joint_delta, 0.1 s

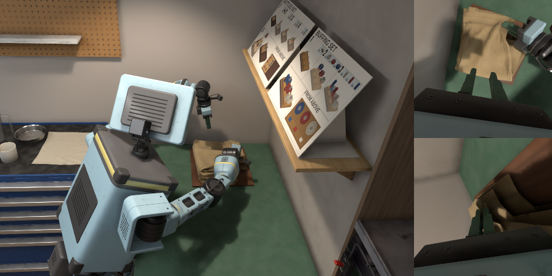R joints 105 -16 -76 35 -124 35 103, 717 201 76, 60 55 -58, -42 -40 -82, 4. L joints 135 49 -85 87 95 -98 21, 581 309 247, 18 -4 -98, -32 -95 -2, 30. Torso joints 376. Base. Camera -190 -1099 1241, 40 73 -56, 89 -45 4

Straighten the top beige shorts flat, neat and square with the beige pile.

R502497502494505500494510 L500500500500500500500540 B500500500
